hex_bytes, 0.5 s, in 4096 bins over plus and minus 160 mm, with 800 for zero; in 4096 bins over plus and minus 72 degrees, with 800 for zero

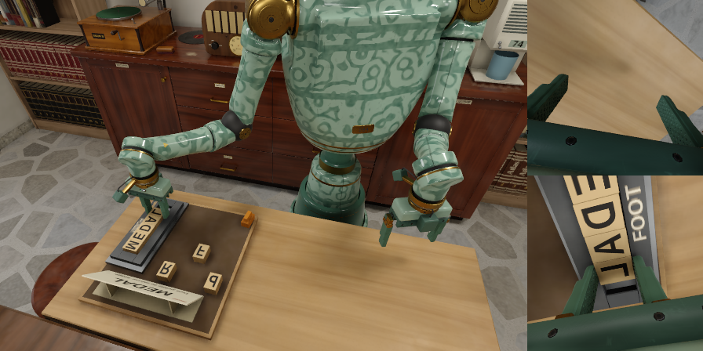R -316 678 628, -1 100 0, -95 -1 30, 44. L 331 624 482, 0 100 0, 99 0 11, 110. Camera 725, -1 66 75, 100 2 0

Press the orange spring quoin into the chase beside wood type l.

7FD7F7799800800800807800800800800800800000
